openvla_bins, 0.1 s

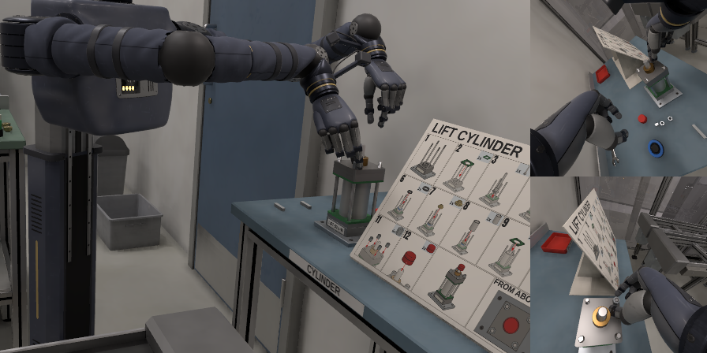R 178 -32 1175, 32 90 28, 9 27 -96, 9, tips 15 30 125, 15 64 126, 7 43 74, -10 40 66, -21 39 59. L 252 -129 1371, -9 96 26, -45 -27 85, 12, tips 15 -28 124, 15 -66 126, 7 -43 74, -10 -40 66, -22 -39 59. Base. Camera 427, 9 -96 -26

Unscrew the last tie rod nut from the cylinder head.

128 128 128 128 128 128 5 128 131 128 129 124 128 128 128 128 128 128 128 128 128 128 128 128 128 128 128 128 32 128 128 128 128 128 128 128 128 128 128 128 128 128 128 128 128 128 128
